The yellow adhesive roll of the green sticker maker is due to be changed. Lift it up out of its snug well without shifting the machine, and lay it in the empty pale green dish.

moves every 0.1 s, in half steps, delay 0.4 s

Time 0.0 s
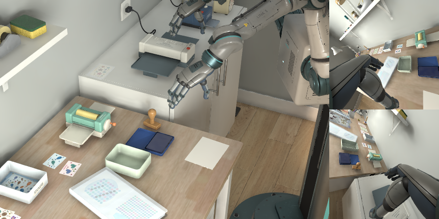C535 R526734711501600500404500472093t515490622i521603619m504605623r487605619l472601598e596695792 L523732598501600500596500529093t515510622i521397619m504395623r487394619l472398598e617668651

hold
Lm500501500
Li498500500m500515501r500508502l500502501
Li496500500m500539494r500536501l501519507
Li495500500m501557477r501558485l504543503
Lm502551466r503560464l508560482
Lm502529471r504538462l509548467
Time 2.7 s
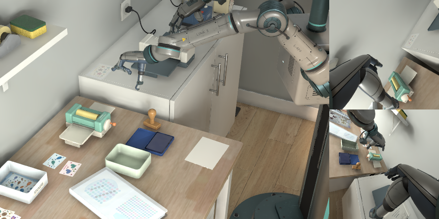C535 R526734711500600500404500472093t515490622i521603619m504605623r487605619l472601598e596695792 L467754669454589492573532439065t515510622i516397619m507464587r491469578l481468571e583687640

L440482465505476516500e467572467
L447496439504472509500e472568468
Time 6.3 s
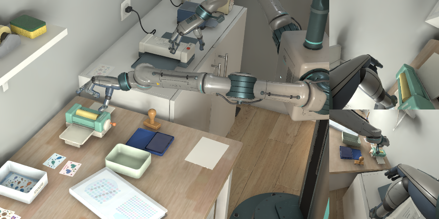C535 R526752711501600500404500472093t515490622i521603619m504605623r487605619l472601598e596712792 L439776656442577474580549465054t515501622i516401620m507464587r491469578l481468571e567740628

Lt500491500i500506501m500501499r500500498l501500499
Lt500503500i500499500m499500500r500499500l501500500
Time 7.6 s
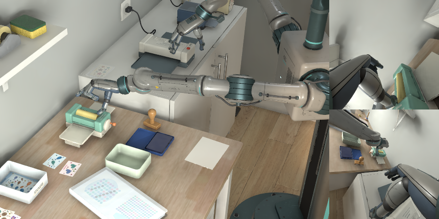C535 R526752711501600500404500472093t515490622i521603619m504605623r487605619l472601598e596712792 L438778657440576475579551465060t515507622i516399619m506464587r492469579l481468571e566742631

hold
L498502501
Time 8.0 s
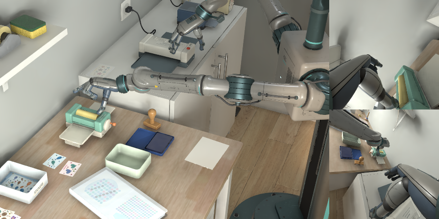C535 R526752711501600500404500472093t515490622i521603619m504605623r487605619l472601598e596712792 L437777658439575475578552465064t515510622i516397619m506464587r492469579l481468571e566743632

L499506498
L499506498
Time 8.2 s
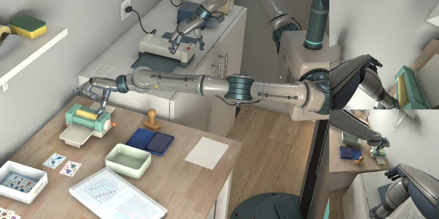C535 R526752711501600500404500472093t515490622i521603619m504605623r487605619l472601598e596712792 L437777658439575475578552465064t515510622i516397619m506464587r492469579l481468571e566743632

L497508499
L496508500t500501499
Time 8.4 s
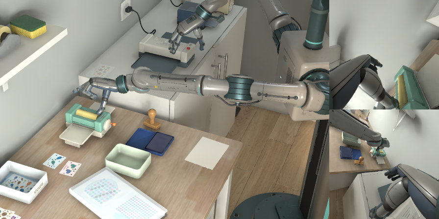C535 R526752711501600500404500472093t515490622i521603619m504605623r487605619l472601598e596712792 L436778658439575475578552465064t515510622i516397619m506464587r492469579l481468571e566744632

L494504502t500503499
Lt501503499
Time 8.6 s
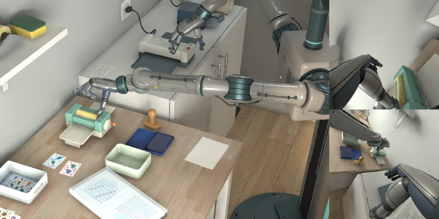C535 R526752711500600500404500472093t515490622i521603619m504605623r487605619l472601598e596712792 L436778658439575475578552465064t515509622i516397619m506464587r492469579l481468571e566744632

L497502502
Lt503503500
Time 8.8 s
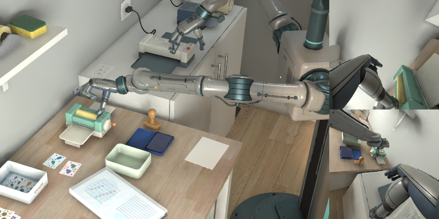C535 R526752711500600500404500472093t515490622i521603619m504605623r487605619l472601598e596712792 L436779658439575475578552465062t514508623i516397619m506464587r492469579l481468571e566745633

hold
hold
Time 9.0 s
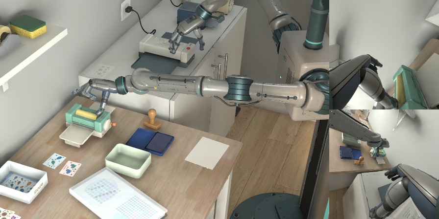C535 R526752711500600500404500472093t515490622i521603619m504605623r487605619l472601598e596712792 L436779658439575475578552465064t513509622i516397619m506464587r492469579l481468571e566746634

Lt503503499
Lt504503499
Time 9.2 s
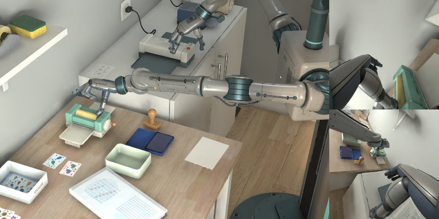C535 R526752711500600500404500472093t515490622i521603619m504605623r487605619l472601598e596712792 L436779658439575475578552465064t513509622i516397619m506464587r492469579l481468571e566746634

hold
L496502500501500502500
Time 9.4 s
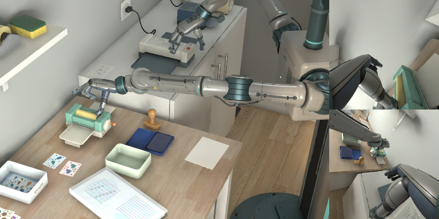C535 R526752711500600500404500472093t515490622i521603619m504605623r487605619l472601598e596712792 L436779658439575475578552465064t514509622i516397619m506464587r492469579l481468571e566746634

L494500502502500503500t504503499
hold
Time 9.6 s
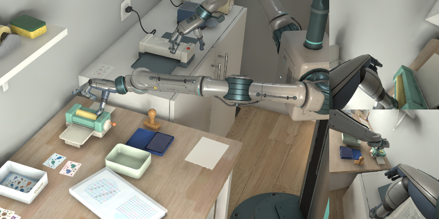C535 R526752711500600500404500472093t515490622i521603619m504605623r487605619l472601598e596712792 L436779658439575475578552465064t514509622i516397619m506464587r492469579l481468571e566746634

L497502502t504501500
L497502502
